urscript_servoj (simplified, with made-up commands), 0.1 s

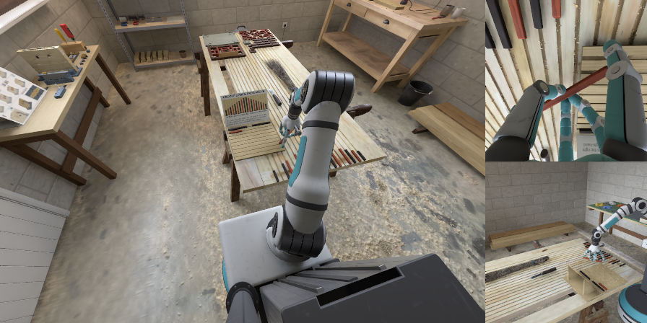R joints 26 43 89 -1 46 -61, 604 -270 811, 3 -2 -100, 82 57 1, 11, tips 0 -14 146, 90 -29 145, 7 10 145, -8 10 145, -90 -29 145. Torso joints 604. Base. Head -15 56. Camera 11 167 1538, 54 -14 -83, -26 -97 0
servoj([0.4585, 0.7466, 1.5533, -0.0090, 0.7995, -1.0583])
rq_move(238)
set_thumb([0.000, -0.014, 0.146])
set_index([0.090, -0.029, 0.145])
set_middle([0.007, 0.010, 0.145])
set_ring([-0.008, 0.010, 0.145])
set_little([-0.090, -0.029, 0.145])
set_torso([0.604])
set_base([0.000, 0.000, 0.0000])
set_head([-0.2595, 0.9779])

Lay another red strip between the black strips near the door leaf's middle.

servoj([0.5252, 0.7135, 1.6230, -0.0168, 0.7495, -1.2846])
rq_move(255)
set_thumb([0.000, -0.007, 0.141])
set_middle([0.005, 0.004, 0.142])
set_ring([-0.007, 0.004, 0.142])
set_little([-0.089, -0.029, 0.145])
set_base([0.000, 0.000, 0.0003])
set_head([-0.2567, 0.9776])
